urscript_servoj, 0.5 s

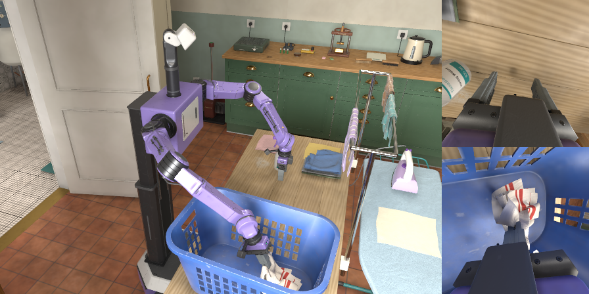R joints 106 53 32 76 -74 -29 -54, 617 -462 894, 45 -5 -89, 89 -9 45, 3. L joints 88 29 63 76 -64 -73 65, 564 171 875, 1 0 -100, -2 -100 0, 76. Torso joints 841. Base. Camera 761 -1435 2032, -27 80 -53, 95 31 -1
servoj([1.8505, 0.9251, 0.5596, 1.3324, -1.2870, -0.5042, -0.9498]) # right
rq_move(246) # right
servoj([1.5424, 0.5128, 1.0967, 1.3335, -1.1214, -1.2805, 1.1426]) # left
rq_move(49) # left
set_torso([0.841])
set_base([0.000, 0.000, 0.0000])

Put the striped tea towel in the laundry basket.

servoj([1.8398, 0.9380, 0.5296, 1.3702, -1.2835, -0.5109, -0.9403]) # right
rq_move(255) # right
set_base([0.000, 0.000, 0.0004])
